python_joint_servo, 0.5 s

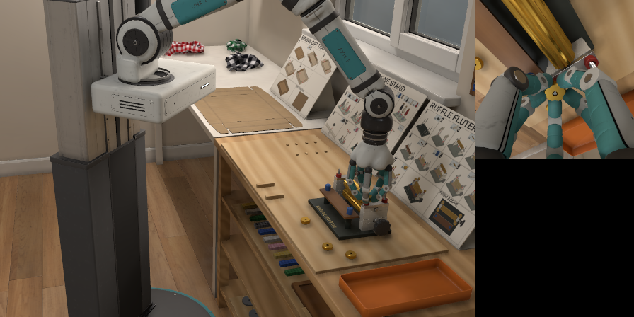R joints -9 53 87 0 39 61, 650 94 124, 0 0 -100, 62 -78 0, 20, tips 0 -17 146, 17 -6 146, 11 15 146, -11 15 146, -17 -6 147. Torso joints 767. Base. Camera 838 -1255 792, -35 85 -40, 92 39 3
arm.servo_j([-0.157, 0.932, 1.517, 0.002, 0.688, 1.056])
arm.gripper.move(0.020)
arm.move_thumb(0.000, -0.017, 0.146)
arm.move_index(0.017, -0.006, 0.146)
arm.move_middle(0.011, 0.015, 0.146)
arm.move_ring(-0.011, 0.015, 0.146)
arm.move_little(-0.017, -0.006, 0.147)
torso.move(0.767)
base.move(0.000, 0.000, 0.000)

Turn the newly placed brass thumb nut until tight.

arm.servo_j([-0.155, 0.935, 1.511, 0.004, 0.694, 2.083])
arm.gripper.move(0.005)
arm.move_thumb(0.000, -0.006, 0.140)
arm.move_index(0.000, 0.002, 0.136)
arm.move_middle(0.001, 0.001, 0.136)
arm.move_ring(-0.001, -0.002, 0.136)
arm.move_little(0.002, 0.000, 0.135)
base.move(0.000, 0.000, -0.001)
